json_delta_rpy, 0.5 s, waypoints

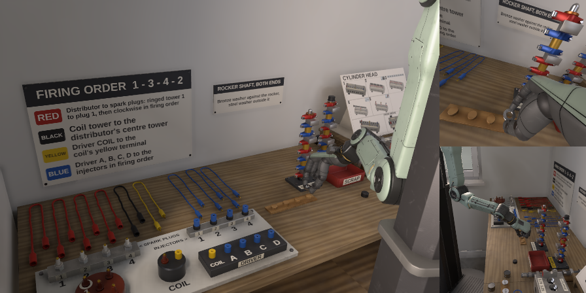R 523 44 858, -7 33 -94, 98 21 0, 13, tips 20 33 148, 21 76 150, 8 53 83, -13 49 74. Base. Camera -559 438 1501, 91 -6 -41, -6 -100 2

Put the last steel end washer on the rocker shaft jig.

{"arm": {"position": {"x": -5.3, "y": 25.1, "z": 112.8}, "rotation": {"roll": 0.3, "pitch": 0.2, "yaw": 0.6}, "grip": 0.00, "thumb": {"thumb_x": 1.1, "thumb_y": 11.7, "thumb_z": -2.8}, "index": {"index_x": 1.6, "index_y": -10.9, "index_z": -3.1}, "middle": {"middle_x": 0.1, "middle_y": 0.0, "middle_z": -5.8}, "ring": {"ring_x": 0.0, "ring_y": 1.1, "ring_z": -5.1}}, "base": {"forward": -0.2, "left": 0.0, "turn_left": 0.0}}
